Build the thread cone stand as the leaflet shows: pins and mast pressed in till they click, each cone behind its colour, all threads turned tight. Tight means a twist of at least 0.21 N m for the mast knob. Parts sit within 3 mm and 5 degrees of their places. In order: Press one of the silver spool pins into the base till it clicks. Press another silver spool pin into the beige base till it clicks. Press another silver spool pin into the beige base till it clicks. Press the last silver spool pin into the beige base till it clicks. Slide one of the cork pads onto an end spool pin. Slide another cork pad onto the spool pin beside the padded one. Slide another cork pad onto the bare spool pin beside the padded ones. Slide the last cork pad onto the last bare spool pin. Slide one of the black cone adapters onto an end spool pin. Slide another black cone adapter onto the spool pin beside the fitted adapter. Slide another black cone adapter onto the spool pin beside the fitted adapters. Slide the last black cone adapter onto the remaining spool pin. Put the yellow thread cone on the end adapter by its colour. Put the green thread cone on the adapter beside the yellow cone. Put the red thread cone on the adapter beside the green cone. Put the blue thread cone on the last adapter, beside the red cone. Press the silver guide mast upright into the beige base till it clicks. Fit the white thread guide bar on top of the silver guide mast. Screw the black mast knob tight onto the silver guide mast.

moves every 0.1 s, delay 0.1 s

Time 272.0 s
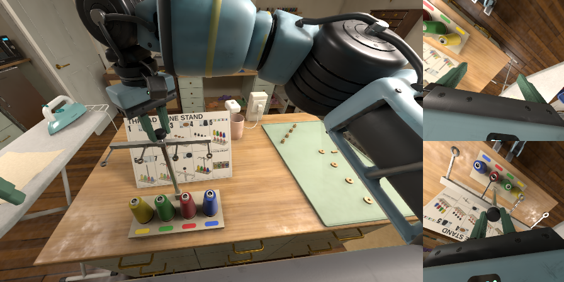C542 R465559317500600500437500422028e539518302 L392570273500600500414500448110e352546216

hold
hold
R501502500500523500500e501494498
R501502500501546500500
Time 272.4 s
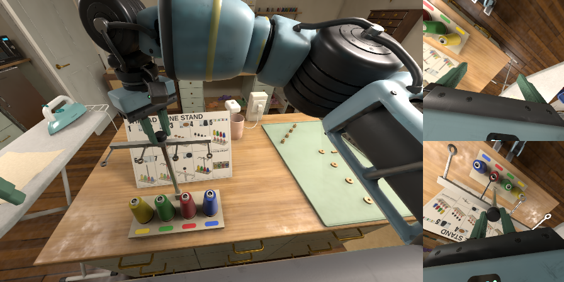C542 R465560317500600500433500425028e539519302 L392570273500600500414500448110e352546216

R500502500501553500500
R501502500501554500500
R501502500501554500500
R501502500501554499500e500488494
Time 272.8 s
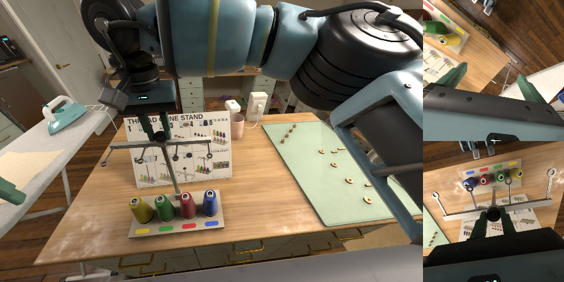C542 R465560317500600500400500496028e540515301 L392570273500600500414500448110e352546216

R501502500501554499500
R501502500501554499500
R501502500501555499500
R501502499501555499500e497487492
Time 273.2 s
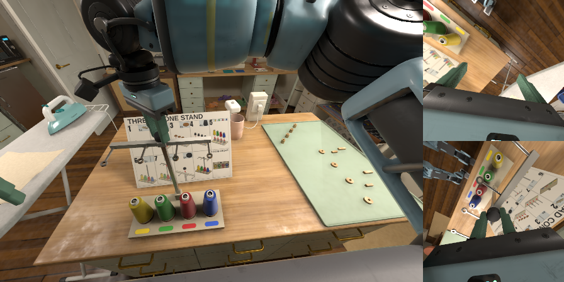C542 R465560317499600500428500570028e540511298 L392570273500600500414500448110e352546216

R501502499501554499500
R501503500501554499500
R501503500501554499500
R501503500502554498500e495487489
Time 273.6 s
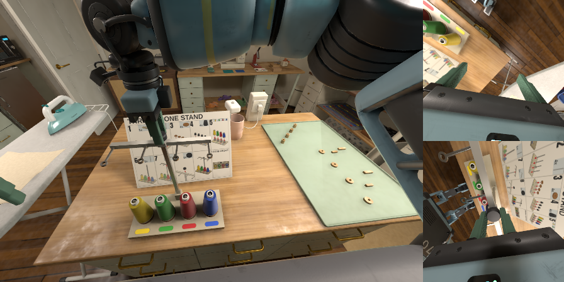C542 R465560317499600500502500600028e539506295 L392570273500600500414500448110e352546216

R501503500502554498500
R501503499502554499500
R502503499501554499500e495487488
R502503500501554498500
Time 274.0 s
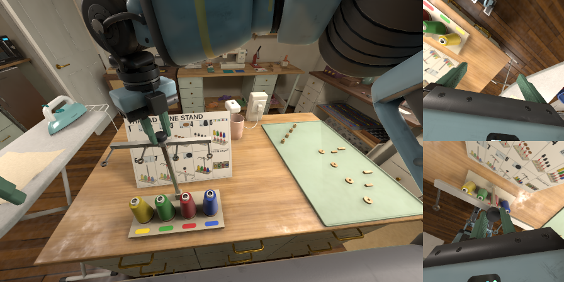C542 R465560317499600500574501567028e538501291 L392570273500600500414500448110e352546216

R502503499501554498500
R502503499501551498500
R502503499501532498500
hold
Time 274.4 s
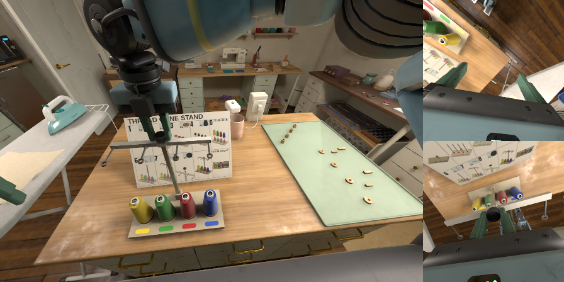C542 R465560317498600500600502498028e535496286 L392570273500600500414500448110e352546216

R502503499500502498500
hold
R502503499500500498511
R502502500
R500501500500496499500e499504503
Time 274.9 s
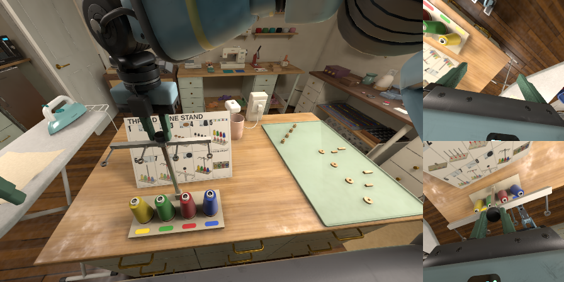C542 R465560317499600500600501494034e535495285 L392570273500600500414500448110e352546216

R499499500500477500500e504509510
R499499500499457500500
R500499501499448500500
R500500501499447500500
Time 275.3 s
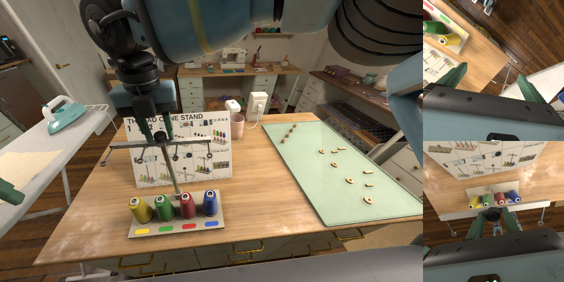C542 R465560316500600500596500528039e536498288 L392569272500600500414500448110e352545216

R500500500499446500500
R500500500499446500500
R500500500499446500500e503510508
R499500500499447501500
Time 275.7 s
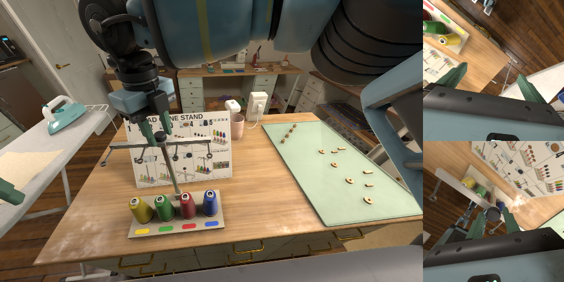C542 R465560317501600500545499589039e538504294 L392569273500600500414500448110e352545216

R499500500498447501500
R500501500498446500500
R500500500499447500500e500505503
R500500500499448500500
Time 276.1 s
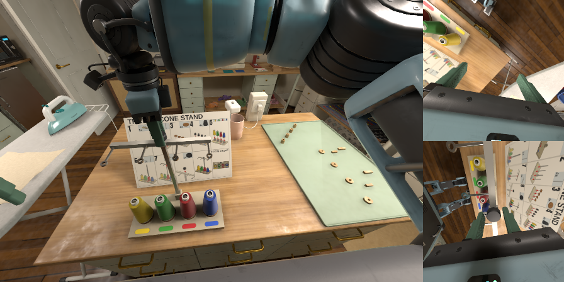C542 R465560317500600500465500594039e539510298 L392570273500600500414500448110e352546216

R500500500499448500500
R500500500499447500500e502510505
R500500500499446500500
R500500500499446500500
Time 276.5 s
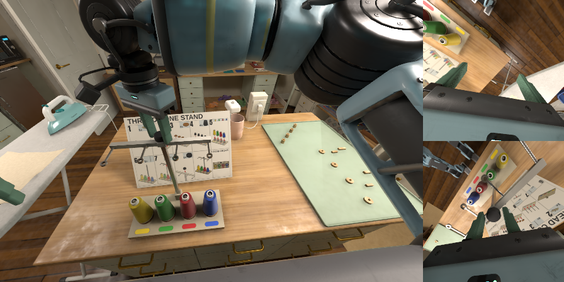C542 R465560317500600500408500540039e540513299 L392570273500600500414500448110e352545216

R500501500499447500500
R500500500499449500500e501507503
R500500500499467500500
R500500500500488500500
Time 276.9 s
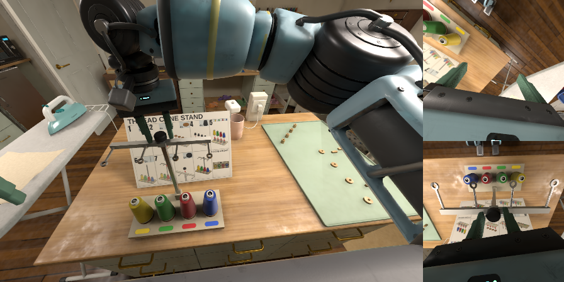C542 R465560317500600500408500462039e540517301 L392570273500600500414500448110e352546216

hold
R500500500500500500461
hold
hold
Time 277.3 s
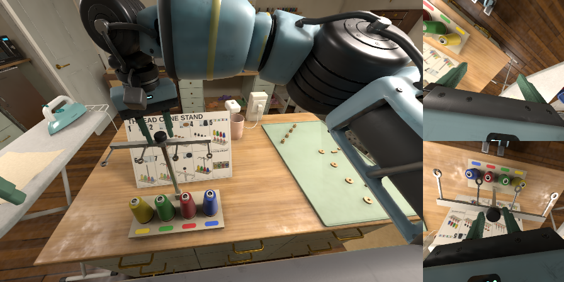C542 R465560317500600500412500452037e540517302 L392570273500600500414500448110e352546216

hold
R500500500500503500500
R500500500500521500500
R500501500501542500500
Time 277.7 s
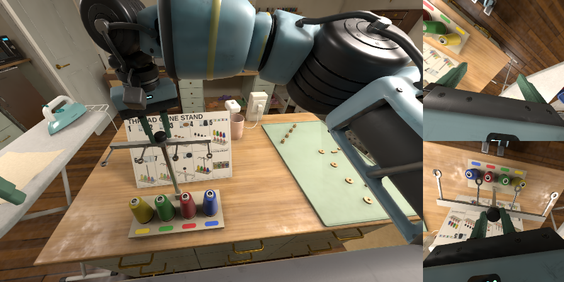C542 R465560317500600500412500453028e540517302 L392570273500600500414500448110e352546216

R500501500501553500500
R500501500501555499500e500489494
R500501500501554499500
R500501500502554499500
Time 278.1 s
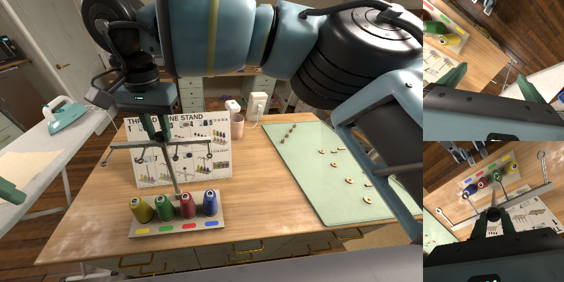C542 R465560317500600500403500524028e540514300 L392570273500600500414500448110e352546216

R500501500502555499500e498487493
R500501500501555499500
R501501500501555499500
R501501500501554499500e497487491
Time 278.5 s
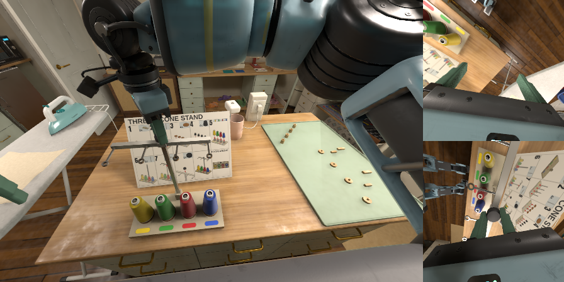C542 R465561317500600500453500588028e539510298 L392570273500600500414500448110e352546216

R501501500501554499500
R501501500502555499500
R501502500502555499500
R501502500502554499500
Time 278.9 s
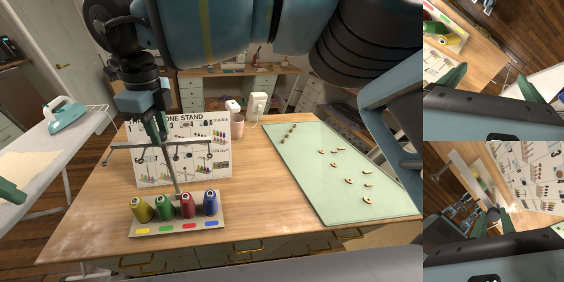C542 R465560317499600499534501594028e538504294 L392570273500600500414500448110e352546216

R501502500502554498500e493486486
R501502500502555498500
R501502499502555498500
R501502499502552498500
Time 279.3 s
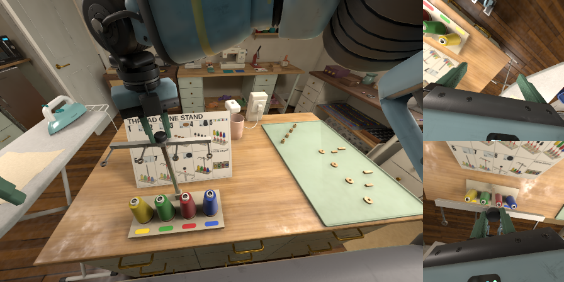C542 R465560317499600499592502538028e536499289 L392570273500600500414500448110e352546216

R501502500501534498500
hold
R501502499
R501502499500500498500
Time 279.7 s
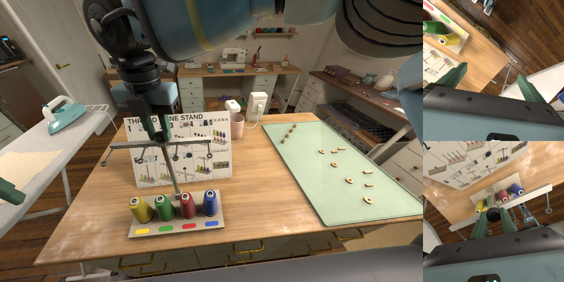C542 R465560317498600500599502488028e535496286 L392570273500600500414500448110e352546216

hold
R501502499500499498511
hold
R501502500
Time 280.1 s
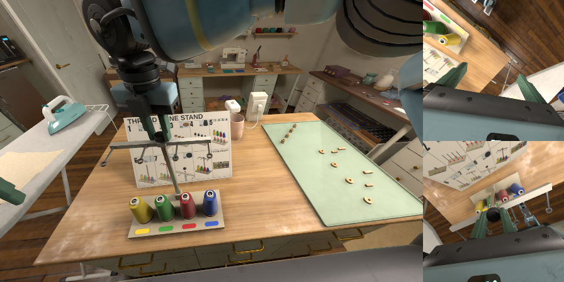C542 R465560317498600500599502487028e535496285 L392570273500600500414500448110e352545216

hold
R499500500500497499500e501503502
R499500500500479500500e505509510
R500499500499458500500
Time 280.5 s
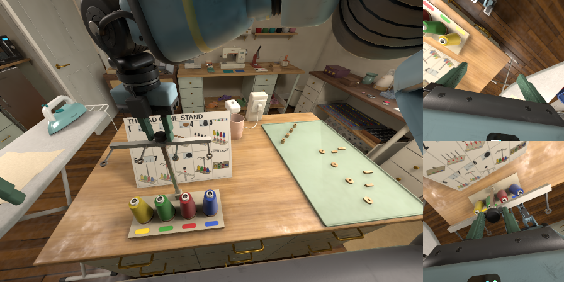C542 R465560317500600500599500490039e534496286 L392570273500600500414500448110e352545216

R500499501499448500500
R500500500499447501500
R500500500499447501500
R500500500499446500500
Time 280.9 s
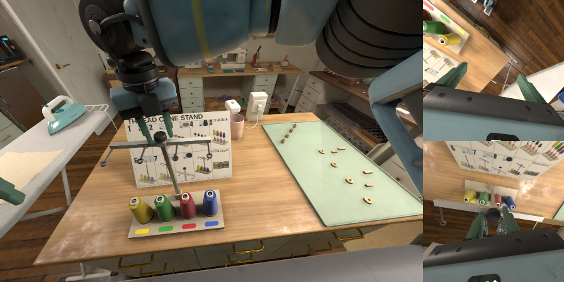C542 R465560317500600500582500557039e537502292 L392570273500600500414500448110e352545216

R500500500499446500500e502509507
R500500500499446500500
R499500500499446500500
R500501500498447500500
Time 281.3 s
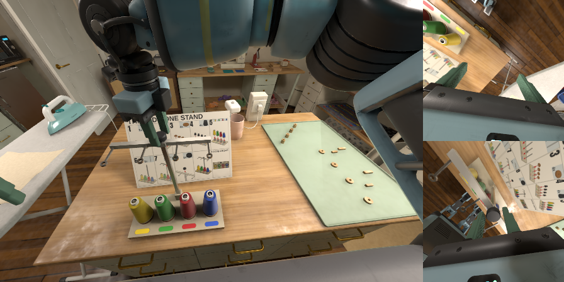C542 R465560317500600501513499599039e539507295 L392570273500600500414500448110e352545216

R500500500498447500500e502507504
R500500500499448500500
R499500500499448500500
R500500500499447500500
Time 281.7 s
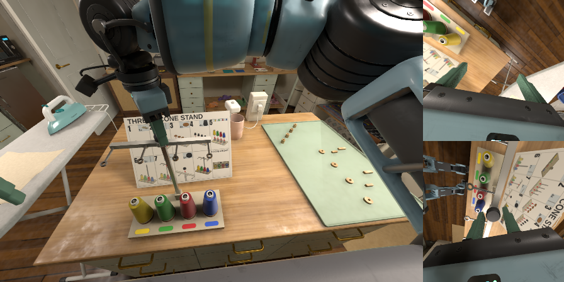C542 R465560317500600500437500578039e539511298 L392570273500600500414500448110e352545216

R500500500499446500500e502508504
R500500500499446500500
R500500500499447500500
R500500500499448500500
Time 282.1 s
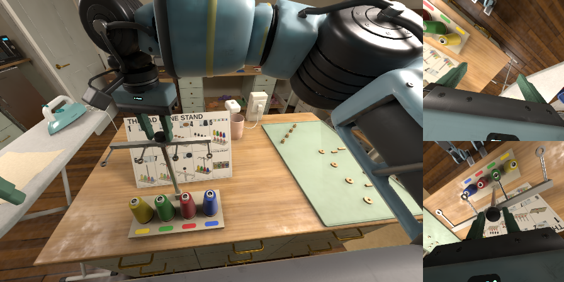C542 R465560317500600501400500507039e539515300 L392570273500600500414500448110e351545216

R500500500499465500500
R500500500499486500500
hold
R499500500500500500461
